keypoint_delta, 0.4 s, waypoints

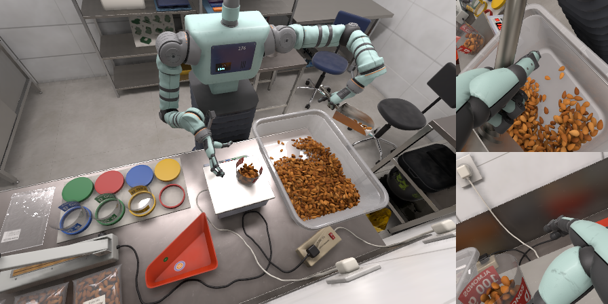R 51 634 405, 91 37 -20, -22 0 -98, 81, tips 13 -31 89, 18 110 90, 4 111 91. L 491 604 657, 21 97 10, 89 -23 38, 0, tips 58 -77 68, 19 -38 48, 4 -37 46. Base. Camera 838, 6 82 56, 100 -7 0

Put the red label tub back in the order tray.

R508509498500501501501501500t500502502i500497502m500497502 L500500500500499500500499500t496497499i500498498m500499499 B500501500
